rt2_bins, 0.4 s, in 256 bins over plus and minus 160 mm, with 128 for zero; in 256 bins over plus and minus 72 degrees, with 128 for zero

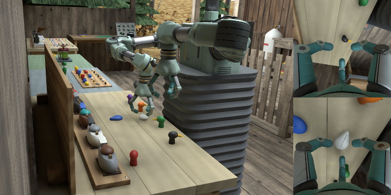R 328 -29 31, 0 -1 -100, -94 34 0, 54, tips 0 -34 135, 30 17 136, -30 18 137. L 341 228 185, -1 0 -100, -71 -70 0, 49, tips 0 32 133, 28 -16 133, -28 -16 133. Base. Camera 830 1241 507, -36 -89 -28, -93 36 4

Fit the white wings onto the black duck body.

0 128 127 128 128 128 128 158 128 128 128 128 128 128 128 128 128 128 126 128 128 128 128 168 128 128 128 128 128 128 128 128 128 128 128 128
